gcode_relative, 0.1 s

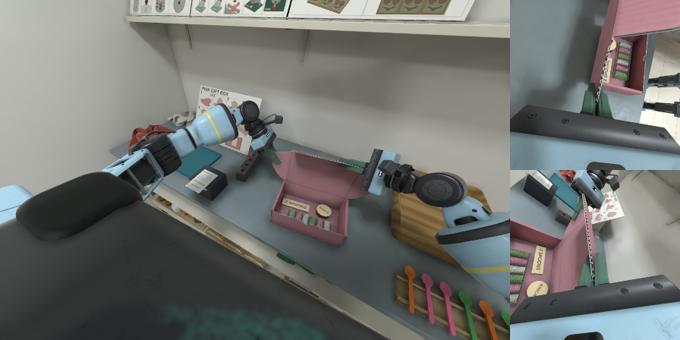R 564 -22 254, 42 85 -32, 55 4 83, 3. L 577 192 171, 2 -62 -79, -99 -9 4, 2. Base. Head 27 43. Camera 92 38 593, 65 34 -69, 46 -89 0

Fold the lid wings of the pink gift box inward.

T1 G91 G1 X1.3 Y-0.3 Z1.1 A-0.3 B1.8 C-0.1 S29.6
T2 G91 G1 X0.0 Y0.0 Z0.0 A0.0 B0.0 C0.0 S4.1
